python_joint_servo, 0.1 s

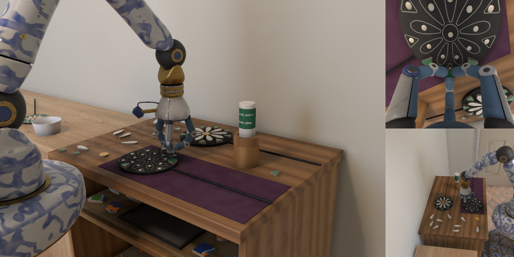R joints 8 24 -8 117 6 40 -50, 446 -101 24, -1 1 -100, 86 51 -1, 9, tips 0 -13 131, 11 6 132, -11 6 131. Torso joints 489. Base. Camera -233 -760 391, 72 62 -31, 65 -76 -3
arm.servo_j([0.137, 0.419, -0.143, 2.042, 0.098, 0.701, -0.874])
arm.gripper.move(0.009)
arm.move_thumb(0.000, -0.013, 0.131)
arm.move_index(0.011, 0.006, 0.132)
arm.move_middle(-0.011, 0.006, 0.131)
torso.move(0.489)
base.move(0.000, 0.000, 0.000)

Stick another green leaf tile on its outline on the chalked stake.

arm.servo_j([0.137, 0.424, -0.143, 2.052, 0.100, 0.675, -0.872])
arm.gripper.move(0.000)
arm.move_thumb(0.000, -0.009, 0.129)
arm.move_index(0.003, 0.002, 0.127)
arm.move_middle(-0.003, 0.002, 0.127)
